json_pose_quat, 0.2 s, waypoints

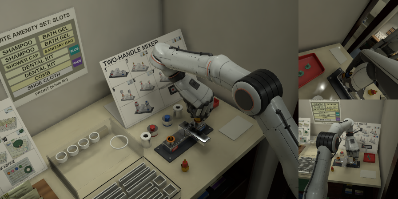R 617 -127 85, 0 -1 -100, -92 -39 1, 9, tips 22 45 176, 23 87 178, 10 63 89, -15 61 79, -31 60 72. Base. Camera -11 595 964, 61 -47 -64, -64 -76 -6
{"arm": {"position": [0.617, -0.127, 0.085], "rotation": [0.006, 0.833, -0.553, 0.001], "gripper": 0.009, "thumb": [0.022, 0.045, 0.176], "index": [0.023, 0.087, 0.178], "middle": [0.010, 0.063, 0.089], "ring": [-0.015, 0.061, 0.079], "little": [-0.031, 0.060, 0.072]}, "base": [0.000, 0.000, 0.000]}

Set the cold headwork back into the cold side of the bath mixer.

{"arm": {"position": [0.618, -0.127, 0.083], "rotation": [0.000, 0.824, -0.566, -0.001], "gripper": 0.000, "thumb": [0.026, 0.065, 0.170], "index": [0.025, 0.067, 0.171], "middle": [0.010, 0.063, 0.090], "ring": [-0.015, 0.062, 0.079], "little": [-0.030, 0.059, 0.073]}}
